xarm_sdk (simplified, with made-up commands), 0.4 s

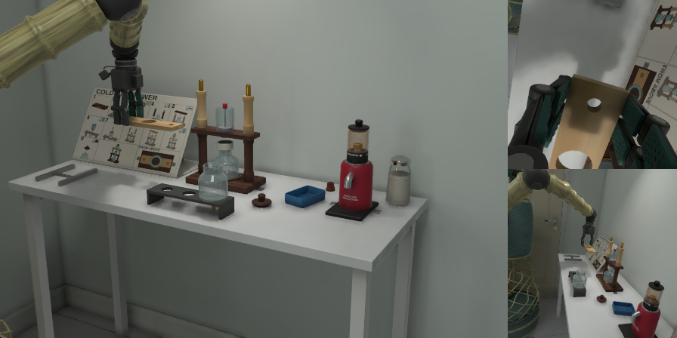R 653 129 201, 0 0 -100, 83 56 0, 56. Camera 122 -1739 631, 43 85 -30, 89 -45 0
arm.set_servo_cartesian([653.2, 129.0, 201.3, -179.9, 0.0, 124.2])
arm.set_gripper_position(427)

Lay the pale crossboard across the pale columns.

arm.set_servo_cartesian([707.5, 75.3, 269.3, -179.9, 0.3, 124.2])
arm.set_gripper_position(354)
